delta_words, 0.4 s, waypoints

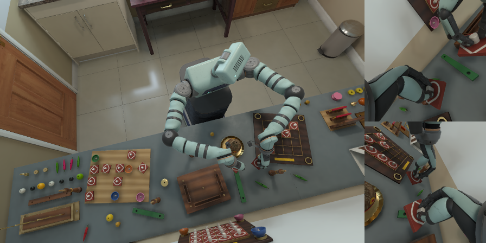R 238 1015 100, -1 100 0, 90 0 -43, 6, tips 13 30 104, 20 49 105, 6 48 106. L 376 1035 122, 0 100 0, -20 0 98, 5, tips 13 -31 104, 20 -50 106, 5 -47 105. Base. Camera 1182, -6 94 35, 100 7 0

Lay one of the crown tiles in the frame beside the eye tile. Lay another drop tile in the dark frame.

R right 0 tipaway 0 close 6t501509497i500495499m499497499 L right 0 tipaway 0 close 5t500494498i499505499m500502499 B506594565
